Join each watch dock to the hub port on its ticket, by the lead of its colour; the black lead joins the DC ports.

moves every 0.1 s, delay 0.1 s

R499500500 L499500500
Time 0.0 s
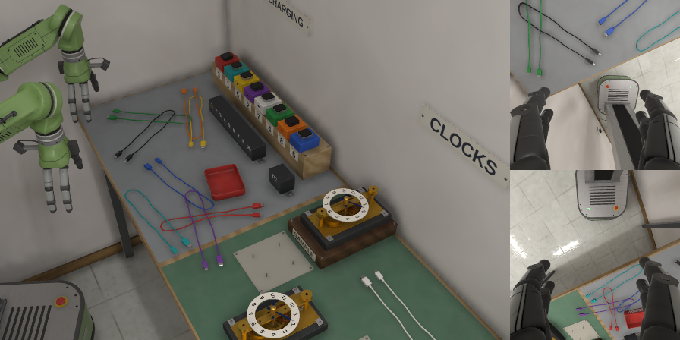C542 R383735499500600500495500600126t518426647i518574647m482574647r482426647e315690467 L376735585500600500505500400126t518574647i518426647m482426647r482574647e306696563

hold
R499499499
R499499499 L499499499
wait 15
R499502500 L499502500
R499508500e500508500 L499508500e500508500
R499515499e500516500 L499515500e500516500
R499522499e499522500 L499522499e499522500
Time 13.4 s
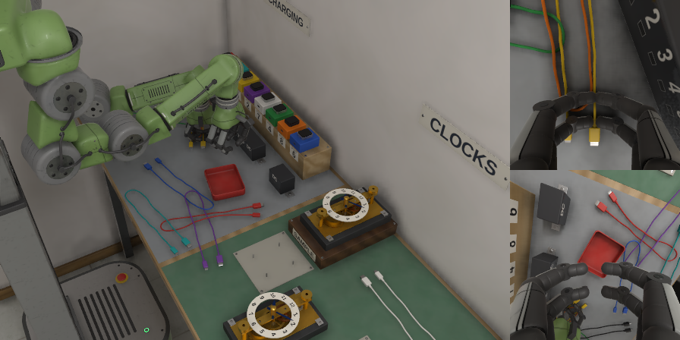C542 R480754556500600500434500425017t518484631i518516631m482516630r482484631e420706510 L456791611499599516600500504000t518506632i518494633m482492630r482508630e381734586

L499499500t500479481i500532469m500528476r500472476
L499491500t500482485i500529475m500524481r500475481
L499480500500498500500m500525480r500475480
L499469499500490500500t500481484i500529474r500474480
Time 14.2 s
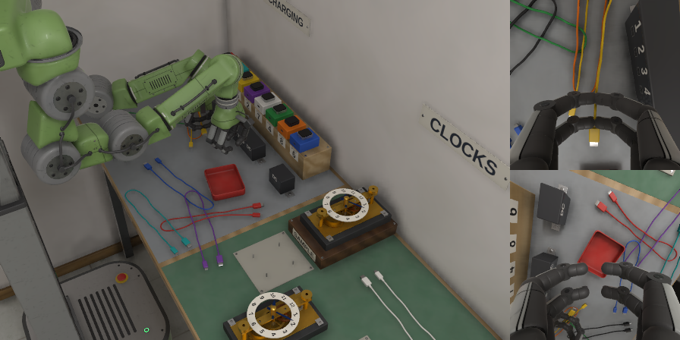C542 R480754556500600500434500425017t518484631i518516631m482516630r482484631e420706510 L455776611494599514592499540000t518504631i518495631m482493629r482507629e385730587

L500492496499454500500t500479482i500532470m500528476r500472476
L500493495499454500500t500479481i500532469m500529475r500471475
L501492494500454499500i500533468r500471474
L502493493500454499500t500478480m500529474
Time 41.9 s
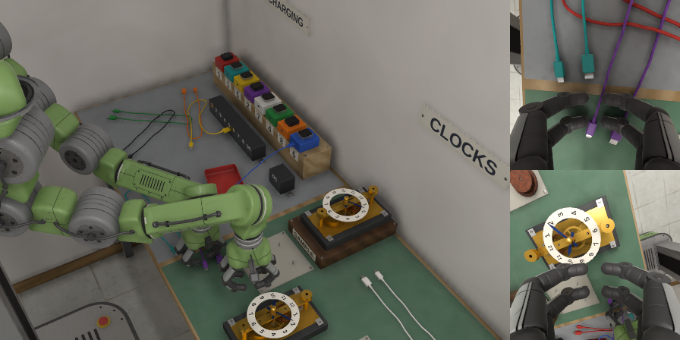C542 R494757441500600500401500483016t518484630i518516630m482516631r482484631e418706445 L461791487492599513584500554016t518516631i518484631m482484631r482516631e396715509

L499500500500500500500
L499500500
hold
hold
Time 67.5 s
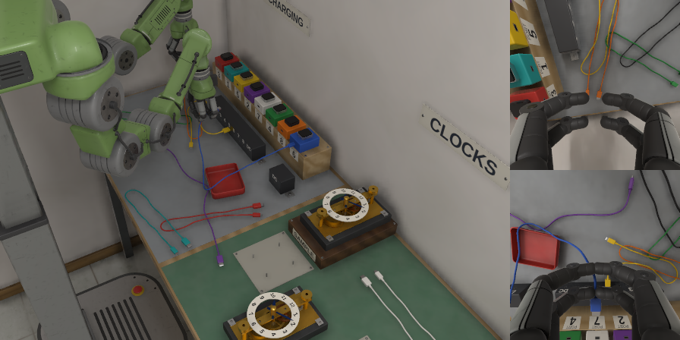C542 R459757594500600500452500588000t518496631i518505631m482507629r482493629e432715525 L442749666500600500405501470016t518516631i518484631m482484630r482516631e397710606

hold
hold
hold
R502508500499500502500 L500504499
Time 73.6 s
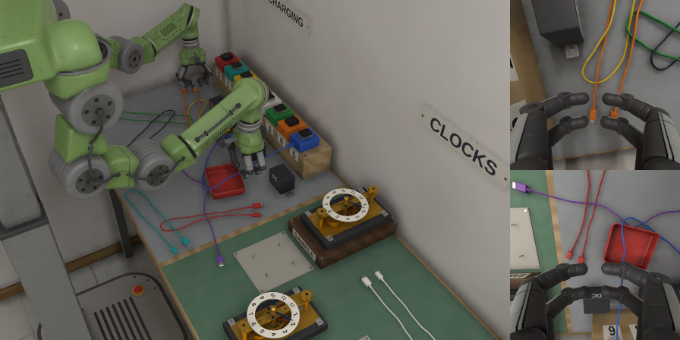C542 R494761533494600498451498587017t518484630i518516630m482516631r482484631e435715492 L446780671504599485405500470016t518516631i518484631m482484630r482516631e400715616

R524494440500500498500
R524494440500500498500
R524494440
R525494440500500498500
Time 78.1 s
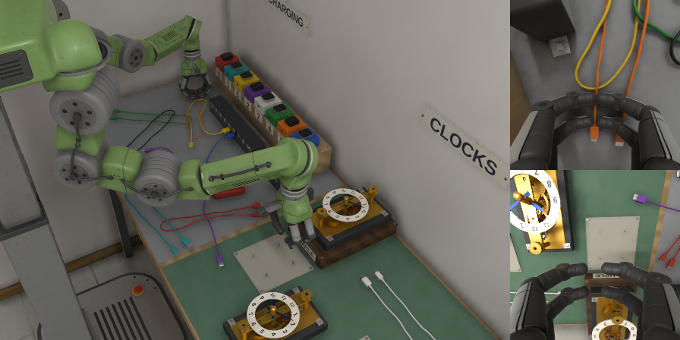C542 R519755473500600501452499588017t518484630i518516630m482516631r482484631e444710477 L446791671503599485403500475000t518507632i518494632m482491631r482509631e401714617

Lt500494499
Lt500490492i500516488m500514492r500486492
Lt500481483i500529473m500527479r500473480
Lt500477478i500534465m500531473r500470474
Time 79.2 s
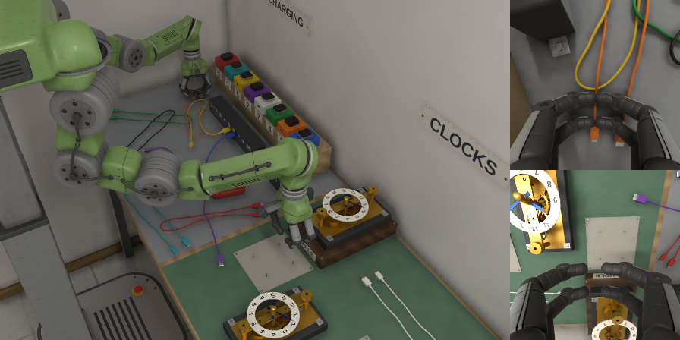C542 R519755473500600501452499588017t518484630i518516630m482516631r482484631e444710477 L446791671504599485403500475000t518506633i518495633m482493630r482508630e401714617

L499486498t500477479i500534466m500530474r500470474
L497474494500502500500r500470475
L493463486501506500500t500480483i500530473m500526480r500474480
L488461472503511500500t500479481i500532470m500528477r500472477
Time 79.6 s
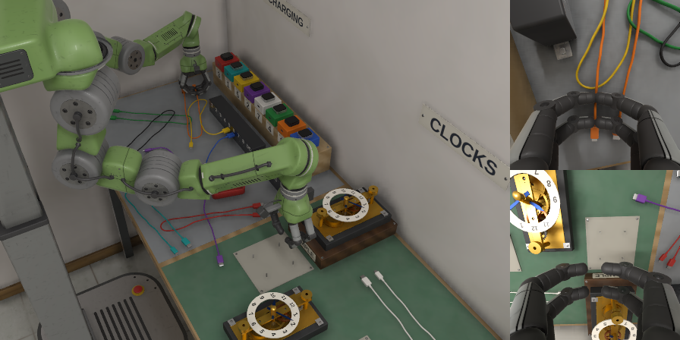C542 R519755473500600500452499588017t518484630i518516630m482516631r482484631e444710477 L446784669503599486403500477000t518506633i518495633m482493630r482508630e399718613

L482467456505517501500t500477479i500534466m500530473r500470474
L478474446505521501500t500475476i500536462m500532469r500468470
L476477443505522501500t500474475i500537460m500533468r500467468
L482479443505523501500
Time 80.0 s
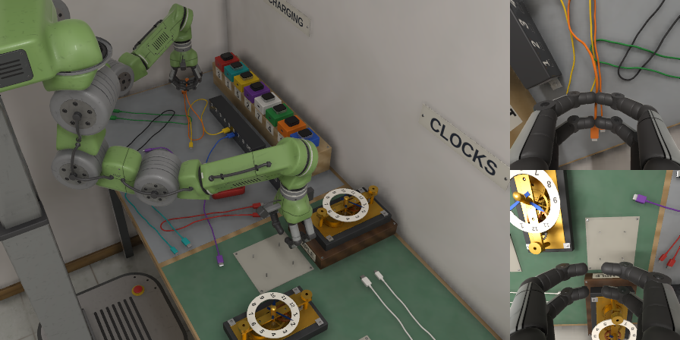C542 R519755473500600501452499588017t518484630i518516630m482516631r482484631e444710477 L438770651501600493400501503000t518506633i518495633m482493630r482508630e389727593

L492480443504525500500i500537459
L507481446503525500500t500474474m500534467r500466468
L524482451501523500500
L535483455499522501500
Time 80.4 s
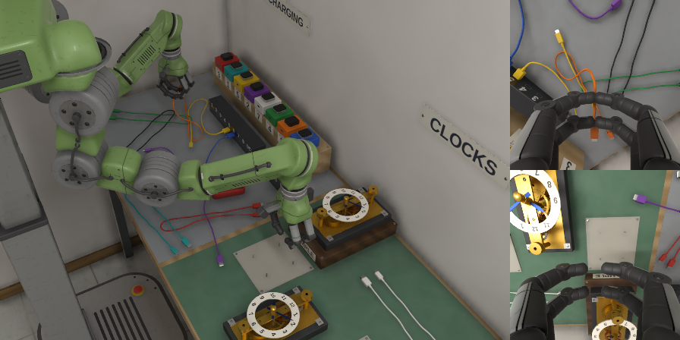C542 R519755473500600501452499588017t518484630i518516630m482516631r482484631e444710477 L437761627501600501407500537000t518506633i518495633m482493630r482508630e383726579

L538484456499522501500
L539486457499521500500
L541487458499520500500
L544491461498517500500
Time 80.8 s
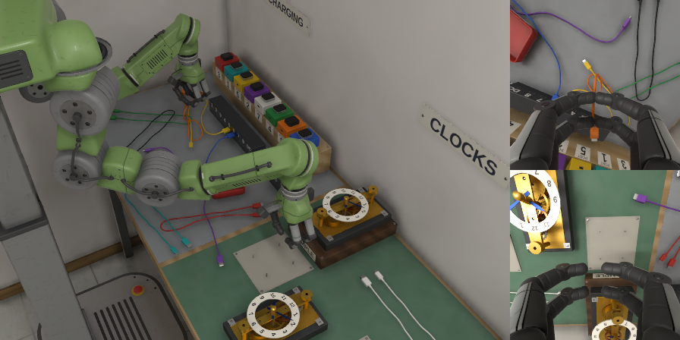C542 R519755473500600501452499587017t518484630i518516630m482516631r482484631e444710477 L454755609499600500423499564000t518506633i518495633m482493630r482508630e391719576

L547496463497514501500
L550500465497512502500
L551502467497510502500
L551503468497509502500
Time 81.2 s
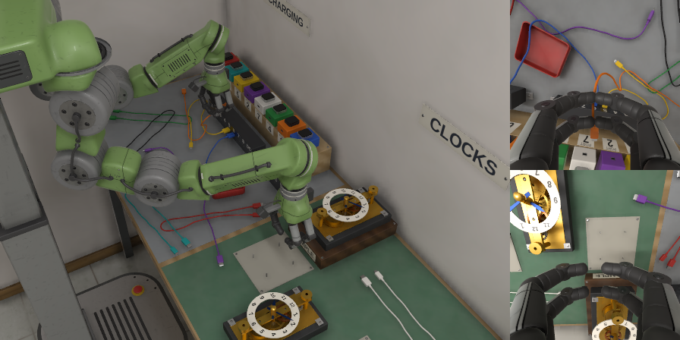C542 R519755473500600501452499588017t518484630i518516630m482516631r482484631e444710477 L474754593496600498438499579000t518506633i518495633m482493630r482508630e409715576

L552504468497509502500
R498499500 L548507471498509501500
L542513478498507501500
L531516488498504500500
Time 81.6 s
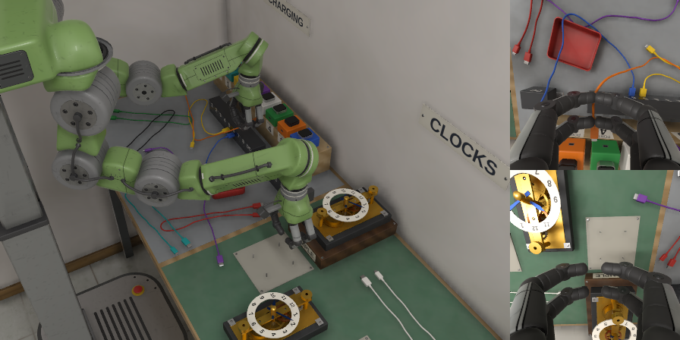C542 R519755473500600501452499588017t518484630i518516630m482516631r482484631e444710477 L495757579490599495449499586000t518506633i518495633m482493630r482508630e428710573

L519516497499502499500
L508512501
L502505502
L499501502t500475476i500536462m500533469r500468470
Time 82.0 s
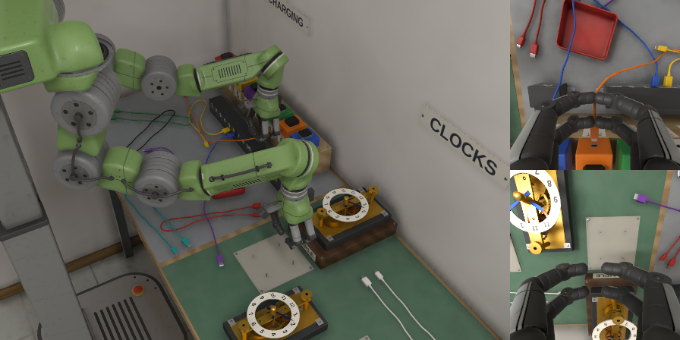C542 R519755473500600501452499588017t518484630i518516630m482516631r482484631e444710477 L503763577489599495452499588000t518506633i518495633m482493630r482508630e433707573

Lt500478480i500533468m500529475r500471476
L499500501500500499500t500481484i500529475m500525481r500475482
Lt500484487i500524480m500521486r500480486
Lt500485488i500523482m500519487r500481487
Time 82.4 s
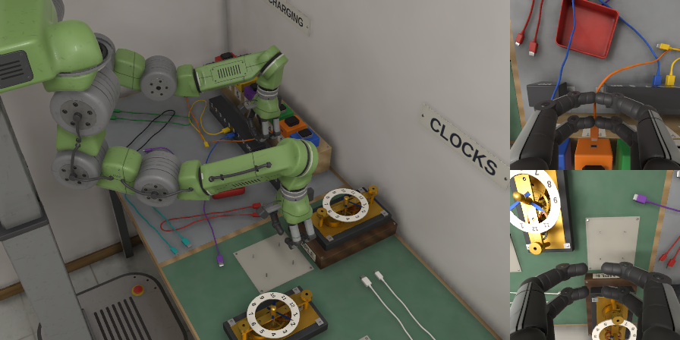C542 R519755473500600501452499588017t518484630i518516630m482516631r482484631e444710477 L503764578490599494452500588000t518506633i518495634m482493631r482507631e433708573

hold
hold
L497498501
hold
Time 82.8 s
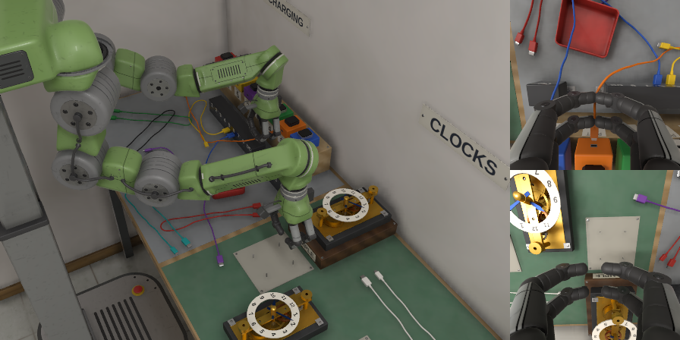C542 R519755473500600501452499588017t518484630i518516630m482516631r482484631e444710477 L503764578490599494452500588000t518506633i518495634m482493631r482507631e433708573

L498499501
hold
hold
hold
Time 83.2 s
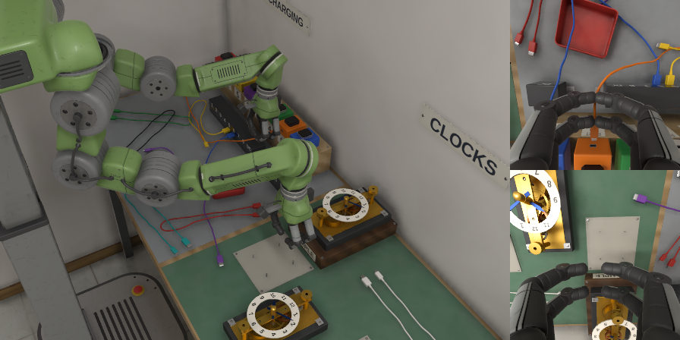C542 R519755473500600501452499588017t518484630i518516630m482516631r482484631e444710477 L503764578490599494452500588000t518506633i518495634m482493631r482507631e432708573

hold
hold
hold
hold
hold
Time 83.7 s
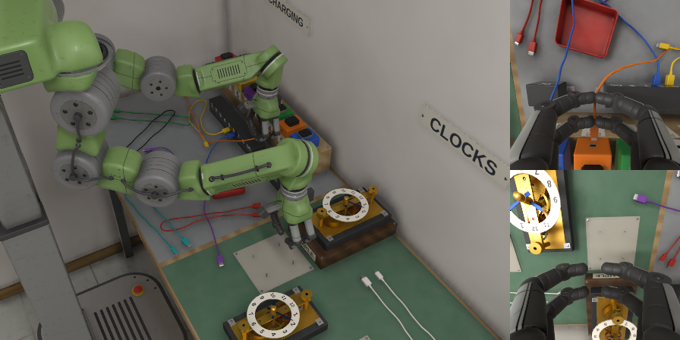C542 R519755473500600501452499588017t518484630i518516630m482516631r482484631e444710477 L503764578490599494452500588000t518506633i518495634m482493631r482507631e432708573

hold
hold
hold
hold
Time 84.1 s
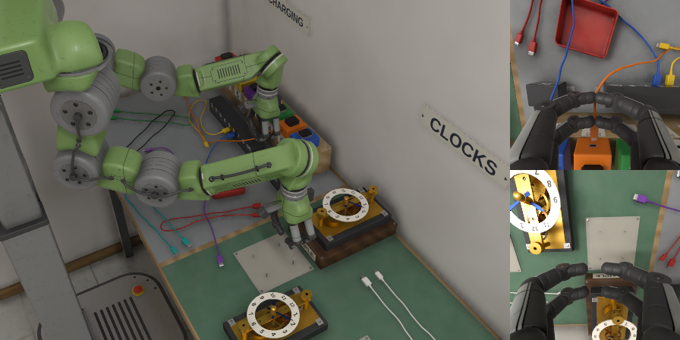C542 R519755473500600501452499588017t518484630i518516630m482516631r482484631e444710477 L503764578490599494452500588000t518506633i518495634m482493631r482507631e432708573

hold
L502499502
L506499503501499499500
L506500503
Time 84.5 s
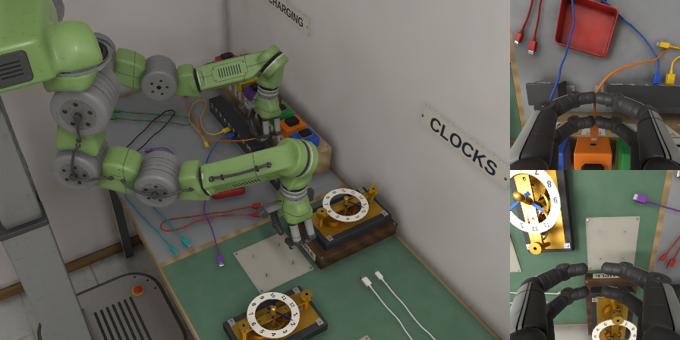C542 R519755473500600501452499588017t518484630i518516630m482516631r482484631e444710477 L505764579491599495451500587000t518506633i518495634m482493631r482507631e434706573

L503502502
L501502502
L501502502
L501502502
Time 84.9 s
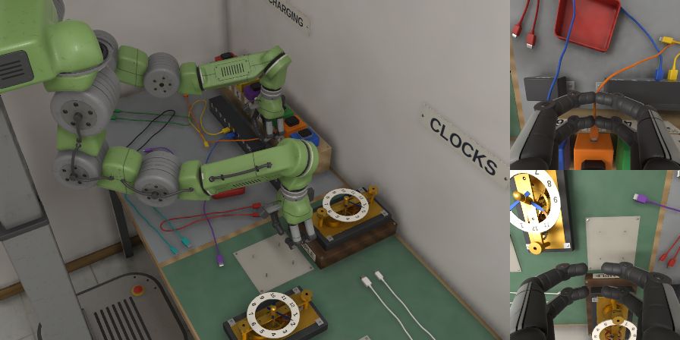C542 R519755473500600501452499588017t518484630i518516630m482516631r482484631e444710477 L507765579491599495451500587000t518506633i518495634m482493631r482507631e435705573

L500501502
L501499502
L502498502t500483486i500526478m500523483r500478483
L503497503t500480483i500529473m500526479r500475479
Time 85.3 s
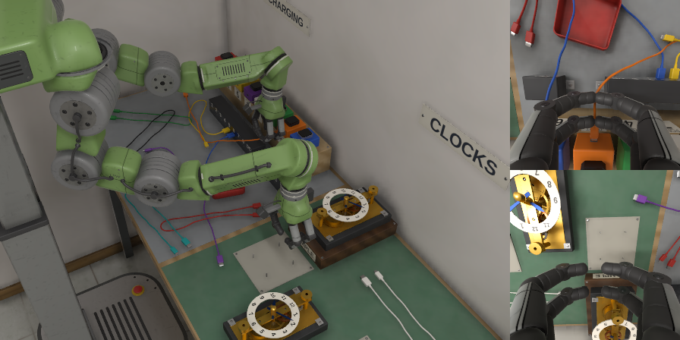C542 R519755473500600501452499588017t518484630i518516630m482516631r482484631e444710477 L507765580491599495451500587000t518506633i518495634m482493631r482507631e436704574

L505497505t500478481i500532470m500528476r500472476
L506496506t500476478i500534465m500531472r500469472
L507496506t500475475i500536461m500533468r500467468
L508496507t500474474i500537459m500534466r500466467
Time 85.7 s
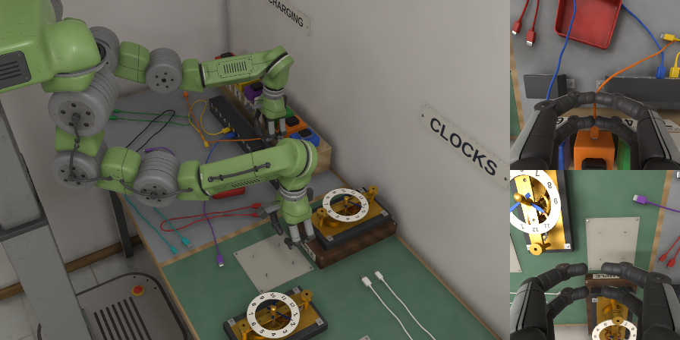C542 R518754473500600501452499588017t518484630i518516630m482516631r482484631e444710477 L508765580490599495451500587000t519506633i518495634m482493631r482508631e438702574

L509495507
Lr500466466
hold
hold
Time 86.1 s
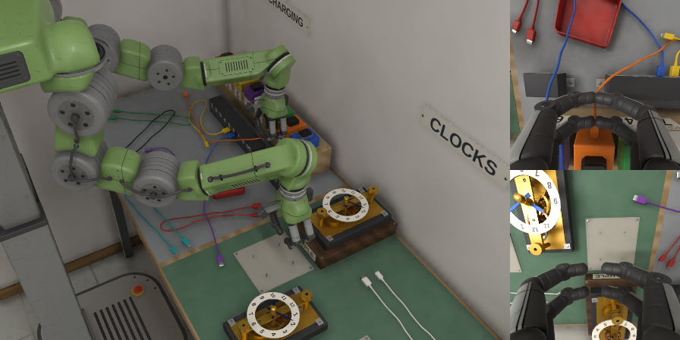C542 R518754473500600501452499587017t518484630i518516630m482516631r482484631e444710477 L508765580490599495451500587000t519506633i518495634m482493631r482508631e439700574

hold
hold
R496501511500498500500 L502497503t500476477i500534463m500531470r500468470
R490502522499496501500 L498498500500500500500t500488488i500520481m500518485r500481485
R483503534499494501500 L498499500t500504497i500498494m500499497r500500497
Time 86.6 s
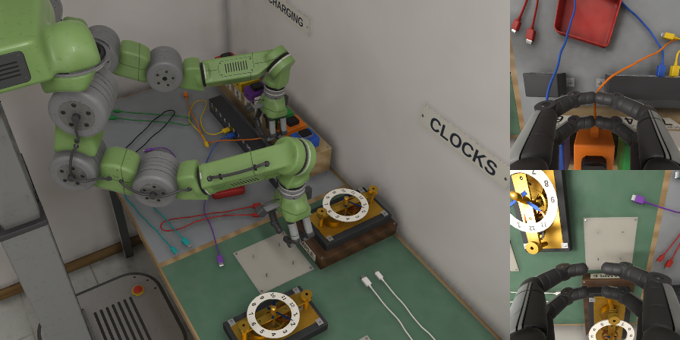C542 R517755477499600500449499586017t518484630i518516630m482516631r482484631e442711479 L508765580490599495451500587000t519506633i518495634m482493631r482508631e438702574

R477502545499493501500 L497497500t500511499i500489497m500491500r500508500
R473503553499491501500 L494489498t500511499i500488498m500489500r500509500
R473504558499490502500 L491479496t500508500m500490501r500510501
R474504560499490502500 L486467499500503500500t500502500i500496501m500496501r500504501
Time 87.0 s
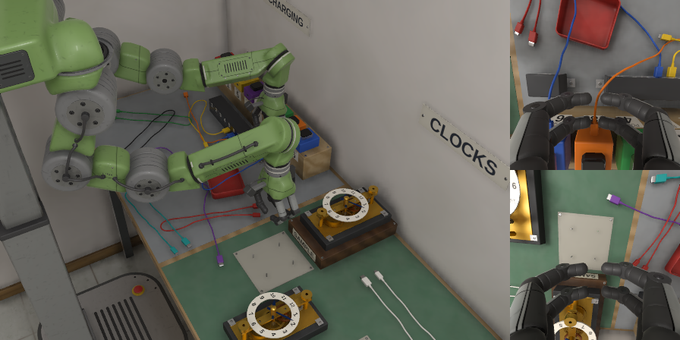C542 R507757499498600498438500579017t518484630i518516630m482516631r482484631e435713484 L507761579490599495451500587016t519517631i518485630m482484630r482516630e436703574

R475504561499490502500 L481459506500508500500
R472504560500490502500 L467470522500521500500t500499500m500501500r500499500
R468504559500490502500 L452486537500533499500
R464504558499490502500 L445497545500539499500
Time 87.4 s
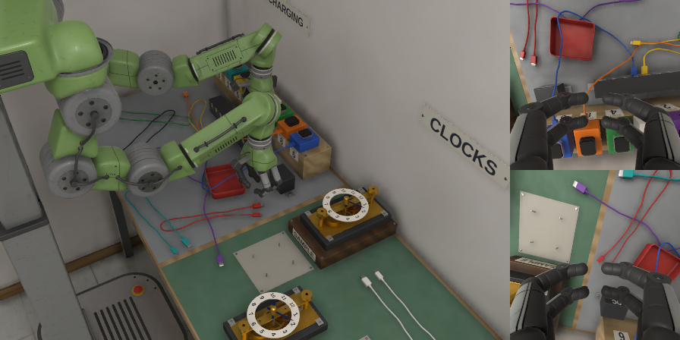C542 R496759524495600495427500569017t518484630i518516630m482516631r482484631e433714490 L494749588492600498478500597016t519516631i518484631m482483631r482517631e425706576

R462504556499490502500 L444501547500540499500
R464505556499490501500 L446504547500541500500
R469505558499489501500 L448504547500541500500
R471504559499489502500 L450504546500541499500
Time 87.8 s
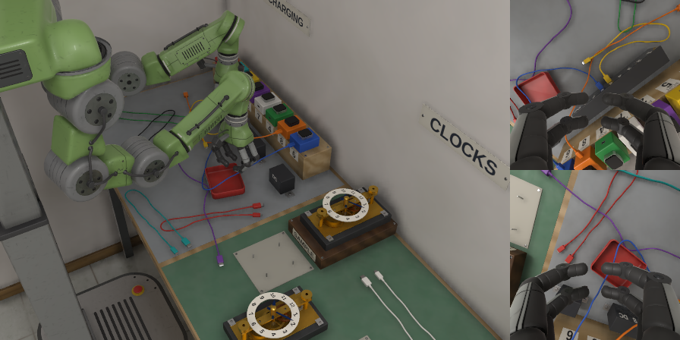C542 R481761549495599491418501557017t518484630i518516630m482516631r482484631e433714499 L472750608495600502536501593016t519516630i518484631m482484631r482516631e406708581

R471504559500490502500e506494535 L450505546500541499500
R471504560500490501500 L450505546499541500500
R470504560499490501500 L451504545499541500500
R470505559499490501500 L452504543499540499500
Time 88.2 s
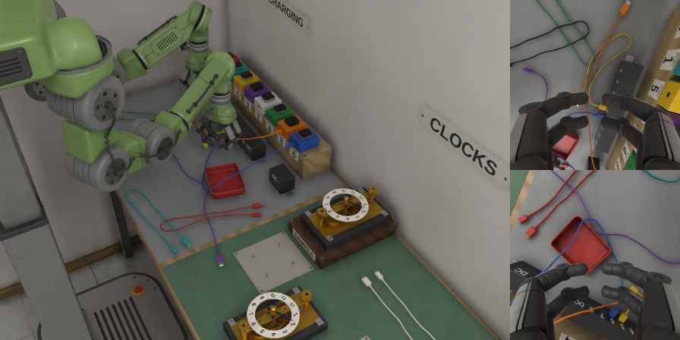C542 R469764574495599487410501543017t518484630i518516630m482516631r482484631e435712516 L451752628498600502583500556016t519516630i518484631m482484631r482516631e391708583

R472506558500490501500e501497526 L453504541499540500500e480490507
R476515549500492501500e499493540 L458503537499537500500e486492508
R482524537500494501500e500494522 L464502530499532500500e491499510
R490525521501496501500 L474501522500524501500
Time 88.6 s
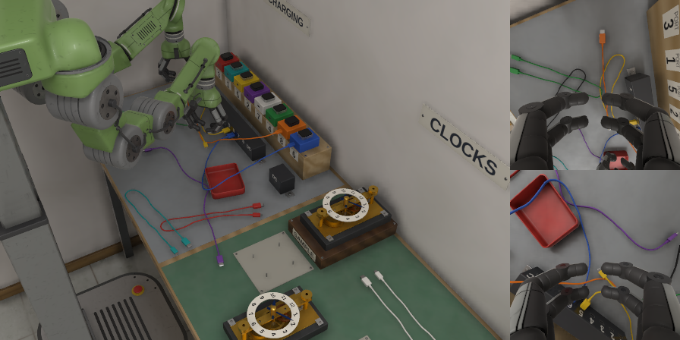C542 R458771596495599484405500532017t518484630i518516630m482516631r482484631e434708533 L433754645500600500600500505016t519516630i518484631m482484631r482516631e384706586

R497521508 L483500513500516501500
R500512501501500500500 L491499505500508500500
hold
R501499499
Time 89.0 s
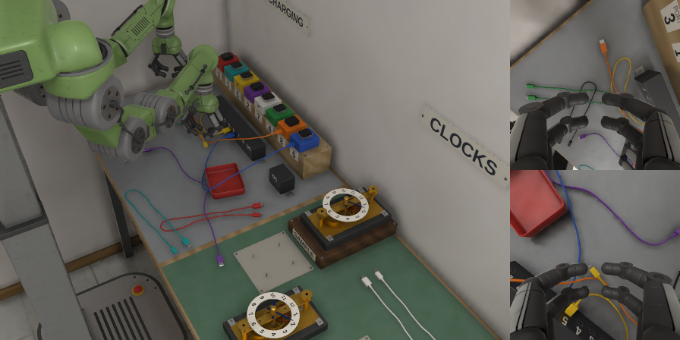C542 R457777598495599484405500531017t518484630i518516630m482516631r482484631e434709535 L429754649500600499599500490016t519516630i518484631m482484631r482516631e383705588

L500499499
hold
hold
hold
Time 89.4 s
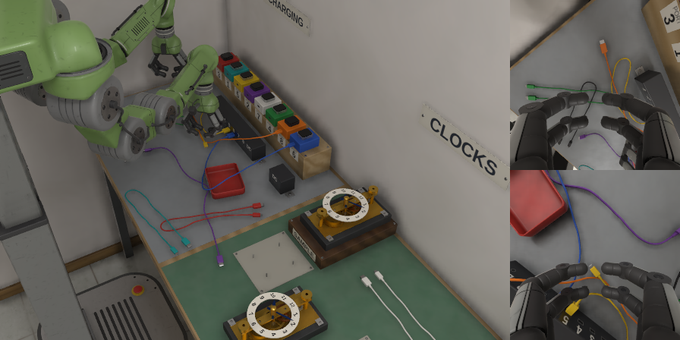C542 R458777598495599485405500531017t518484630i518516630m482516631r482484631e435709535 L429754649500600500599500490016t519516630i518484631m482484631r482516631e383705588

hold
L500499497
L501499496
hold
hold
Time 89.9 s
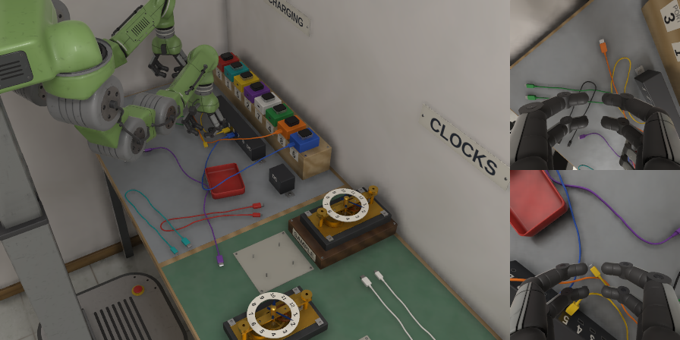C542 R458777598495599485405500531017t518484630i518516630m482516631r482484631e435709535 L429754648500600500600500490016t519516630i518484631m482484631r482516631e383705588

R499500499t500499500i500501500m500501500r500499500
R499503498t500494500i500506500m500507500r500494500
R499506497t500493500i500507500r500493500
R499511496t500495500
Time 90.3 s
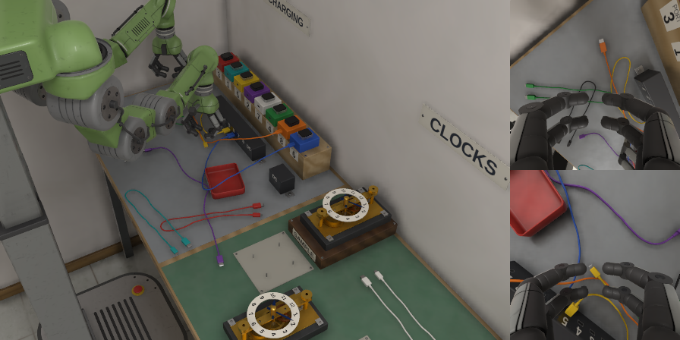C542 R457778598495599485405500531025t518479630i518520630m482521631r482480631e434710535 L429754648500600500600500490016t519516630i518484631m482484631r482516631e383705588

R499515496
R498518496501500500500r500499500
R498519496
R498518497
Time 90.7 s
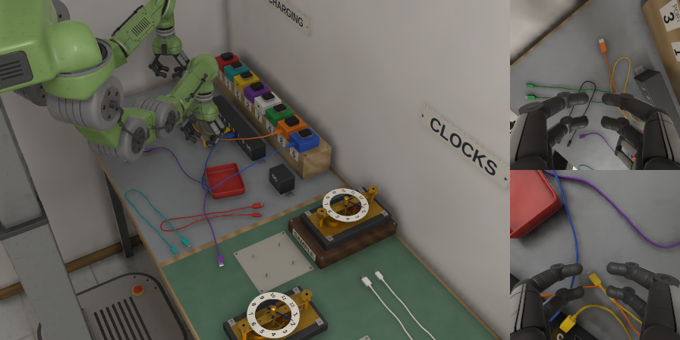C542 R457786597495599485405500531030t518477630i518523630m482523631r482477631e434713534 L429754648500600500600500490016t519516630i518484631m482484631r482516631e383705588

R499514498
R500510498
R500506498
hold
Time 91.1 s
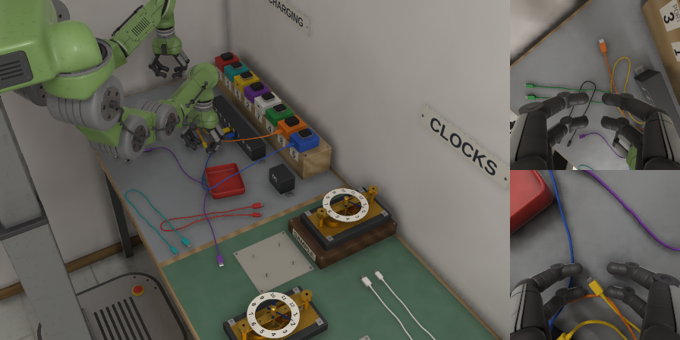C542 R457791596495599485405500531030t518477630i518523630m482523631r482477631e434714534 L429754648500600500600500490016t519516630i518484631m482484631r482516631e383705588

R499501499
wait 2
R499500498500499500500t500503500i500497500m500497500r500503500
R499500498500497500500t500509500i500492500m500492500r500508500
R499500497500497500500t500506500i500494500m500494500r500507500
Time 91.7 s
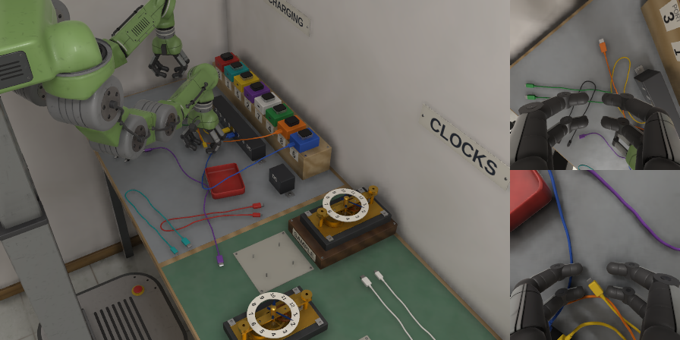C542 R457791596495599486405500530028t518479630i518522630m482522630r482477630e434714534 L429754648500600500600500490016t519516630i518484631m482484631r482516631e383705588

R499500497500497500500t500501499i500497498m500497498r500503498
R499500497500497500500t500502498i500495497m500495497r500506497
R499500498499497500500t500504498i500493497m500493497r500507497
Ri500494498m500494498r500507498
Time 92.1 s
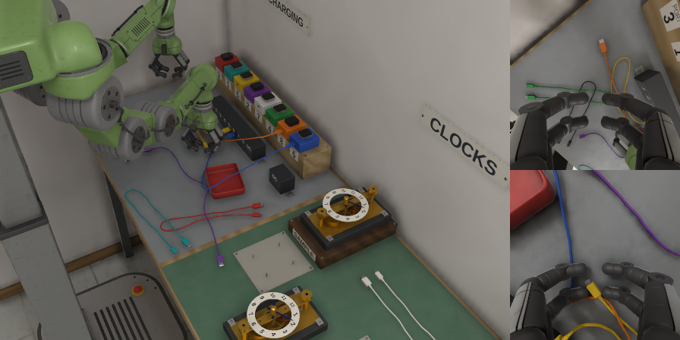C542 R456791596496599485403500525016t518484629i518515628m482515629r482483629e434714534 L429754648500600500600500490016t519516630i518484631m482484631r482516631e383705588

R499499499500499500500t500504499i500495498m500495498r500506498
Ri500496499m500495498r500506498
Rt500503500m500494499
Ri500497500m500494498r500506498
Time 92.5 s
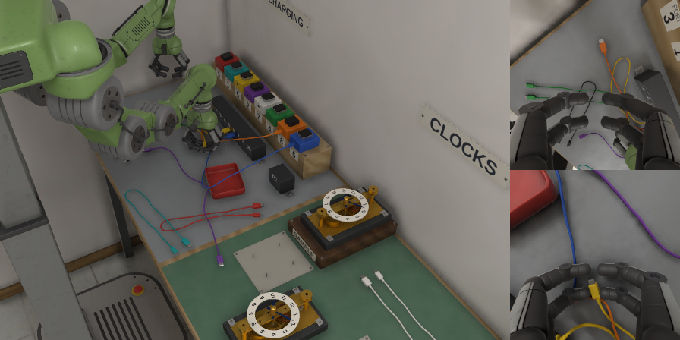C542 R456791596497599485403500524005t518489628i518509627m482513628r482486628e433714534 L429754648500600500600500490016t519516630i518484631m482484631r482516631e383705588

R500500497t500503500m500493498r500507498
R499500495500499501500i500498500r500508498
R497500491500498501500t500502500i500498500m500493498
R495499486500497500500t500502500i500498500m500492497r500509497
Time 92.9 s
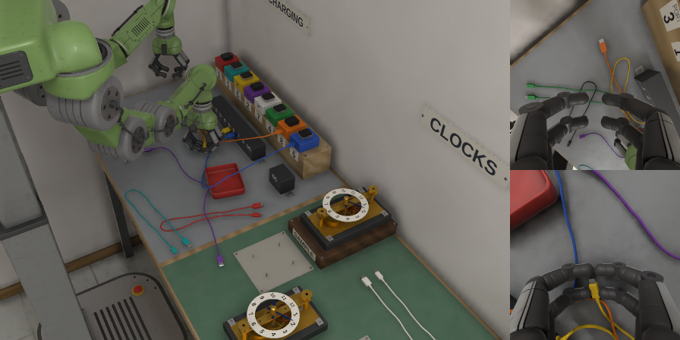C542 R456791595496599485403500523000t518491628i518507627m482512629r482487629e433715532 L429754648500600500600500490016t519516630i518484631m482484631r482516631e383705588

R494500482500496500500t500497503i500505504m500500502r500502502
R493500479500494500500
R492500476500494500500t500497502m500499501
R493500478500495500500
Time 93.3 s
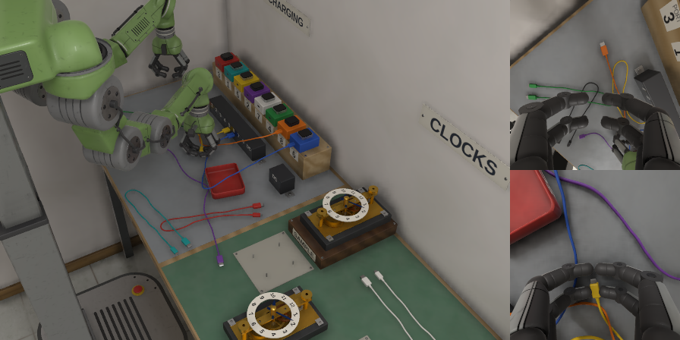C542 R454791588498599485401500516005t518489631i518510630m482513631r482487631e430720523 L429754648500600500600500490016t519516630i518484631m482484631r482516631e383705588

R495501483499496500500
R496501488499497500500m500497499r500503499
R497500492
R498500495499499500500m500497499
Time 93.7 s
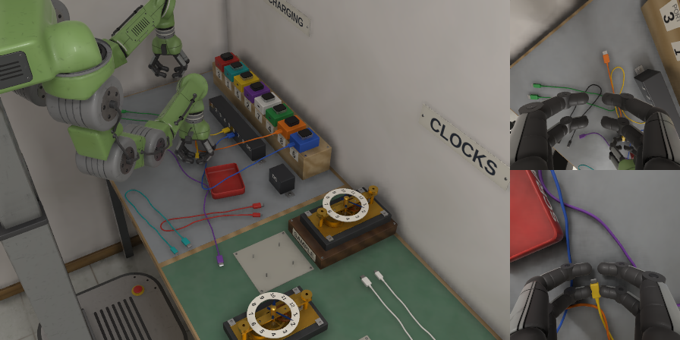C542 R452791582498599485401500511007t518489631i518511631m482513631r482487631e428722518 L429754648500600500600500490016t519516630i518484631m482484631r482516631e383705588

Rm500497499
Rr500503499
Rm500496499
hold
Rm500496498r500504498
Rt500497500i500503500m500499498r500501498
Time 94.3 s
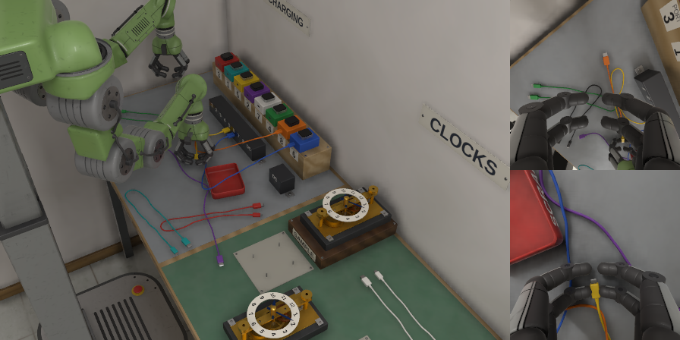C542 R451791581498599484401500510007t518489631i518511631m482512631r482488631e428722518 L429754648500600500600500490016t519516630i518484631m482484631r482516631e383705588

Rt500493500i500507500m500504498r500496498
Rm500505498r500495498
Rm500505499r500495499
R500499499m500503501r500497501
hold
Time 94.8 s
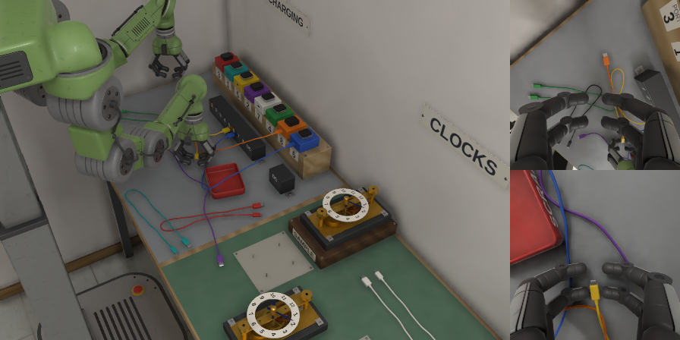C542 R451791581498599484401500510020t518482631i518518631m482517629r482483629e428722518 L429754648500600500600500490016t519516630i518484631m482484631r482516631e383705588

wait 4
L500499498
R500498499 L503501491501500500500
R500496499 L507504481502499500500
R500488498 L512508470503498500500
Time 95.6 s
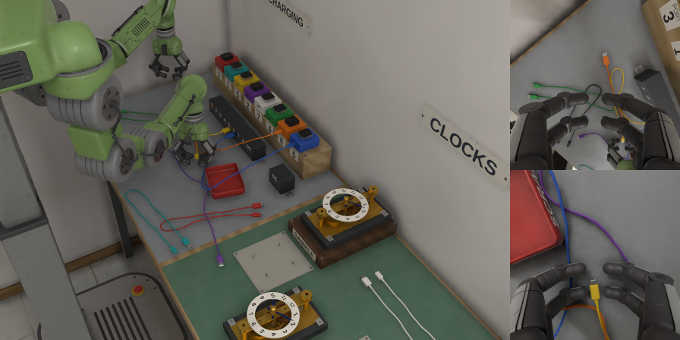C542 R451791581498599484401500510021t518482631i518518631m482518630r482482630e428722518 L430754646500600501600500490016t519516630i518484631m482484631r482516631e383707585

R502479496501500500500 L516510460503497500500
R510469489 L520512452504496500500
R520464480502500500500 L524514449505496500500
R532468470503500500500 L526515447504496500500
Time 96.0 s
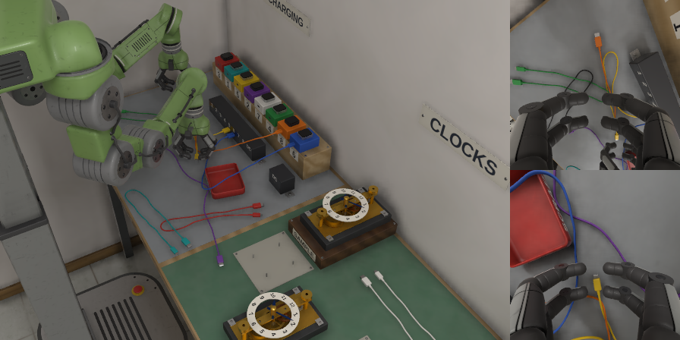C542 R454780578499599486401500510021t518482631i518518631m482518630r482482630e428720514 L438759629500600506600501495016t519516630i518484631m482484631r482516631e379712575

R541475461503500500500 L527515447504496499500
R546479457502500500500 L523517447504496499500
R547480456503500499500 L517520448504496500500
R547480456503500499500 L511526458503497500500
